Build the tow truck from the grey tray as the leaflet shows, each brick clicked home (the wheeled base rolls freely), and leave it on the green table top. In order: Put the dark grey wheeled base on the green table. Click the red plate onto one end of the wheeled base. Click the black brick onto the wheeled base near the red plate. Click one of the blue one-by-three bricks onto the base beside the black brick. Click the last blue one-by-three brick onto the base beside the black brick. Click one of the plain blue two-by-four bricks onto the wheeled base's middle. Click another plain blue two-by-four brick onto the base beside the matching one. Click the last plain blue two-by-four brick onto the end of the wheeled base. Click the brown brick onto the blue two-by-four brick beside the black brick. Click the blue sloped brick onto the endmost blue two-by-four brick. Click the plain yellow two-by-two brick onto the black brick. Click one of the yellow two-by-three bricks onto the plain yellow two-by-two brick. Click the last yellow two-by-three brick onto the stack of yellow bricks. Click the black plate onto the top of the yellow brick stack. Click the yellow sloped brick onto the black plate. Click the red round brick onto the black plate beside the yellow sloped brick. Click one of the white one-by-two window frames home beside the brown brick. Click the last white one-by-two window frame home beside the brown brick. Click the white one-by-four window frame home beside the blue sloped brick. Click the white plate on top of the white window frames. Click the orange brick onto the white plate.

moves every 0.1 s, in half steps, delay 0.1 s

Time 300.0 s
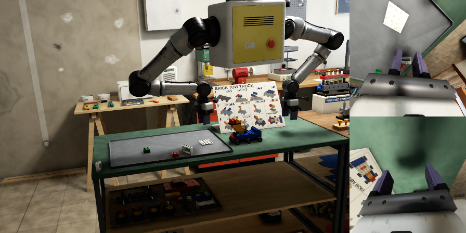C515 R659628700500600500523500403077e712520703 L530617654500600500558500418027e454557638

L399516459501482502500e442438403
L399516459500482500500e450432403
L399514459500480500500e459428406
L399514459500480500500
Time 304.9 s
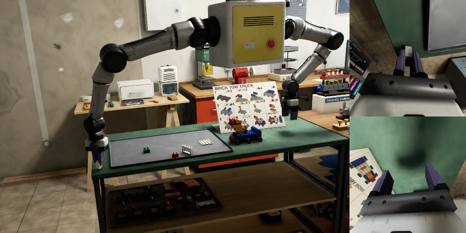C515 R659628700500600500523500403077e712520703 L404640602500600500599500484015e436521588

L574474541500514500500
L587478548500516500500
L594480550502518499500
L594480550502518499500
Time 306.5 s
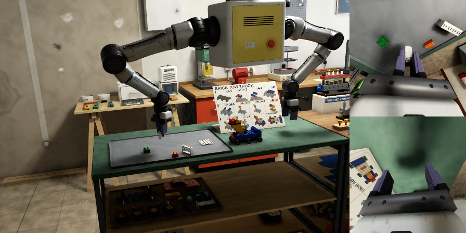C515 R659628700500600500523500403077e712520703 L480621642499600500579500439015e434522597

L600482535500518500500
L601482535500518500500e517556585
L602480530500518500500e523556591
L602480528500518500500e532558593
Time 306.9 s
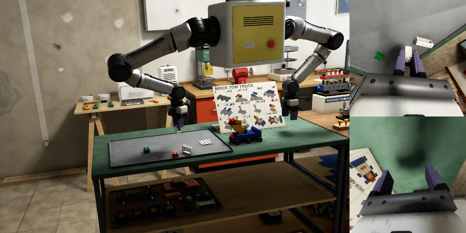C515 R659628700500600500523500403077e712520703 L501617650499600500570500429015e436534613

L604480523499518498500e542560592
L605480521499518498500e553560592
L605482519500518500500e562560594
L605482519500518500500e572560594
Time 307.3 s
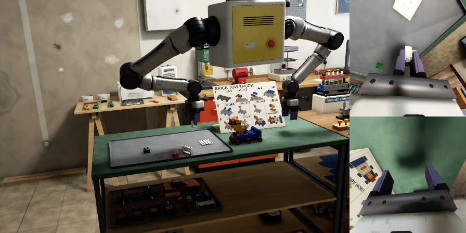C515 R659628700500600500523500403077e712520703 L523613655500600500560500420015e445546633

L604480517500518500500e581556589
L604480517500518500500e589550587
L606480516499516498500e596542583
L606480516499516498500
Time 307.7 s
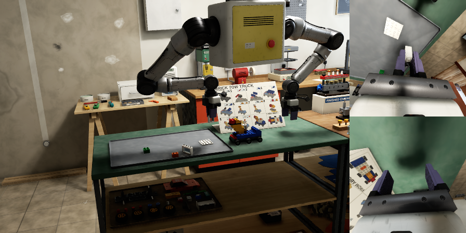C515 R659628700500600500523500403077e712520703 L546609659500600500549500413015e462558652

L604482517500518500500
L604488517500518500500
L606492516502518499500
L606498516502518499500
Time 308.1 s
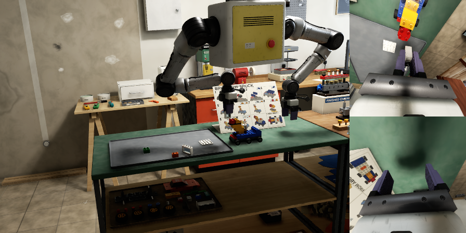C515 R659628700500600500523500403077e712520703 L568606662500600500538500407015e484565667

L606504516500518500500
L600512516500516500500
L573542510500512500500
L541574504499508498500
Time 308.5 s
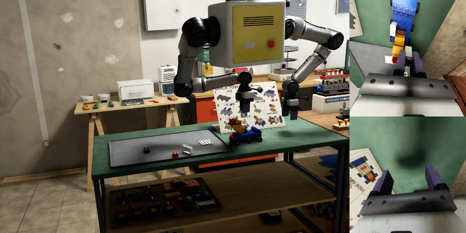C515 R659628700500600500523500403077e712520703 L590607666500600500526500403015e507568675

L515580501
L503568501e502512487
L496546501503500501500
L498528501
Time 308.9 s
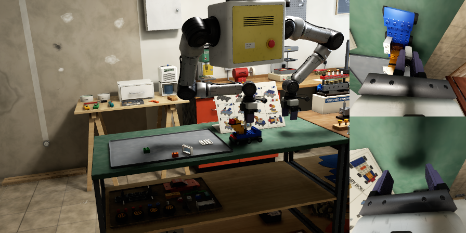C515 R659628700500600500523500403077e712520703 L593623666500600500524500403015e512572672

hold
L499504498
L498500501
hold
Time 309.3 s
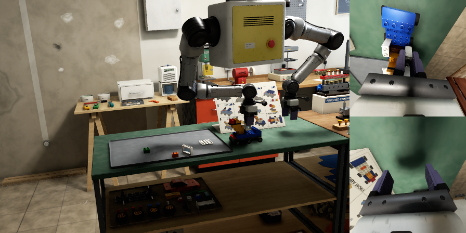C515 R659628700500600500523500403077e712520703 L593625666499600501523501403015e512572672

hold
hold
L499508503
L497516505497500499500
L497520503
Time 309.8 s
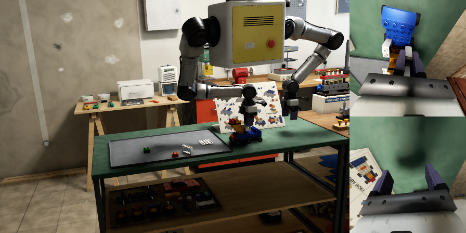C515 R659628700500600500523500403077e712520703 L593626667499600501524501403015e512572672

L497516503
L501512502
L501508502
L501506502
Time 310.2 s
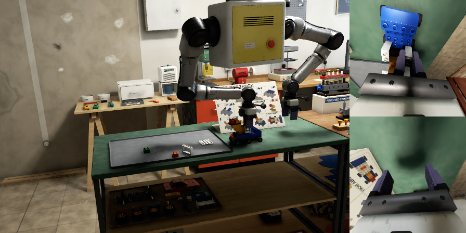C515 R659628700500600500523500403077e712520703 L593630667500600500524500403015e512573671

L498504501
L500504500
L500506500
L500508500
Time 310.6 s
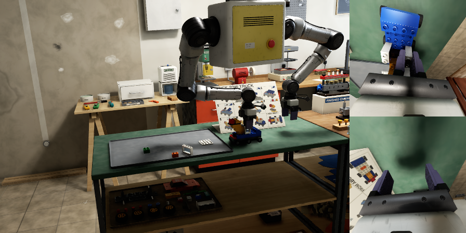C515 R659628700500600500523500403077e712520703 L592630667500600500524500403015e512573670

L497510499
L497510499
L497510499
hold
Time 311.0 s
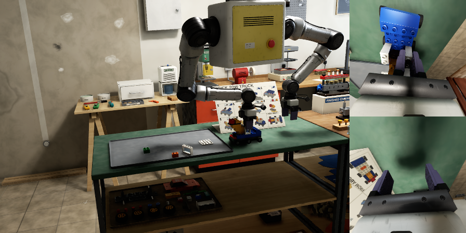C515 R659628700500600500523500403077e712520703 L592631667500600500524500403015e512573670

hold
L497506499
L500504500
L500502500
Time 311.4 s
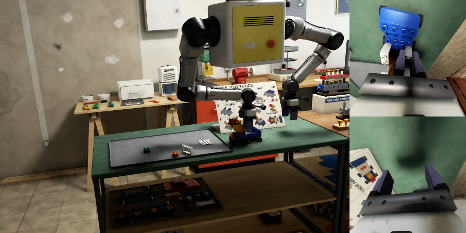C515 R659628700500600500523500403077e712520703 L592631667500600500524500403015e512573670

L500500500
hold
hold
hold
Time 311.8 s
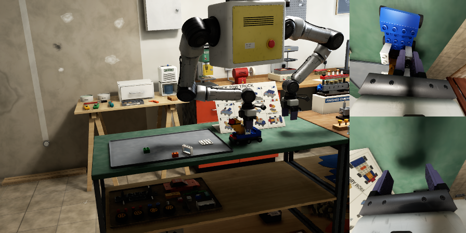C515 R659628700500600500523500403077e712520703 L592631667500600500524500403015e512573670

hold
L500500500500500500510
L500500500500500500505
hold
hold
